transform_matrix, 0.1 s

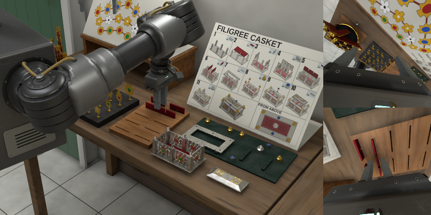R 544 -25 54, 0 0 -100, -96 -27 0, 24. L 535 318 287, 0 0 -100, 64 -77 0, 110. Base. Camera -223 -975 788, 54 66 -52, 78 -63 1
right matrix: 0.272 -0.962 0.001 0.544 -0.962 -0.272 -0.003 -0.025 0.003 0.000 -1.000 0.054; gripper: 0.024
left matrix: 0.768 0.640 0.001 0.535 0.640 -0.768 -0.004 0.318 -0.001 0.004 -1.000 0.287; gripper: 0.110
base: 0.000 0.000 0.000

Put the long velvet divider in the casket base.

right matrix: 0.273 -0.962 0.000 0.543 -0.962 -0.273 -0.004 -0.024 0.004 0.001 -1.000 0.045
left matrix: 0.768 0.640 0.002 0.535 0.640 -0.768 -0.003 0.318 -0.001 0.004 -1.000 0.287
